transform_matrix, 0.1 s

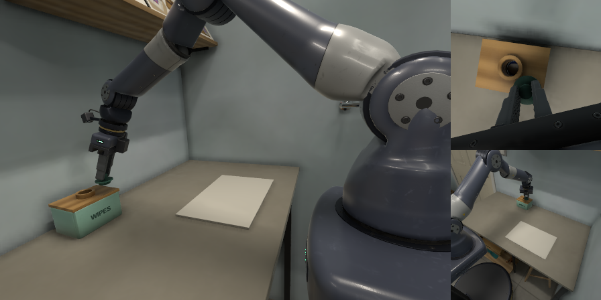R 724 30 137, 31 18 -93, 49 -87 0, 20. Base. Camera 145 383 321, 46 -86 -23, -89 -46 -5
matrix: 0.812 0.494 0.311 0.724 0.462 -0.869 0.175 0.030 0.357 0.001 -0.934 0.137; gripper: 0.020
base: 0.000 0.000 0.000

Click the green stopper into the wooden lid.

matrix: 0.807 0.499 0.316 0.745 0.466 -0.866 0.180 0.064 0.364 0.002 -0.932 0.137; gripper: 0.000
